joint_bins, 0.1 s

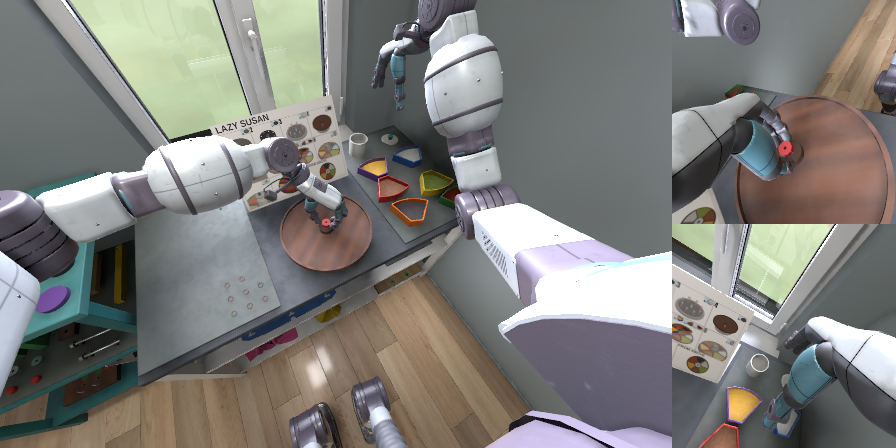R joints 68 32 0 96 33 -99 4, 808 -437 324, -1 0 -100, 100 0 -1, 119, tips 21 -14 152, 30 130 154, 6 130 155. L joints 101 21 -95 94 103 -57 -55, 586 -141 91, 0 3 -100, 47 88 2, 28, tips 21 -34 153, 34 -82 154, 9 -82 155. Torso joints 437. Base. Head -22 56. Camera 202 -25 674, 51 -20 -83, -37 -93 0

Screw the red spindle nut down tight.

128 128 128 128 128 128 128 255 128 128 128 128 128 128 128 128 128 130 132 124 137 109 141 165 59 128 128 128 128 128 128 128 128 128 128 128 128 128 128 128
